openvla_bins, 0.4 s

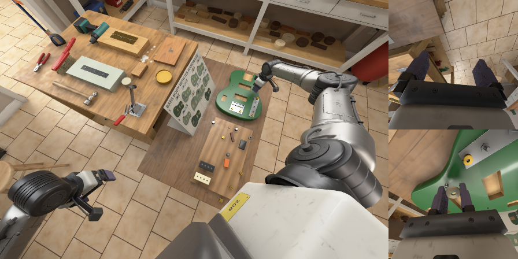R 421 -278 871, -1 35 94, -72 65 -25, 27. L -338 199 452, 0 34 94, -75 62 -23, 94. Base. Camera 807, 0 -34 -94

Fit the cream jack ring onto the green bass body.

134 125 140 128 128 128 0 128 128 128 128 128 128 255 128 128 128
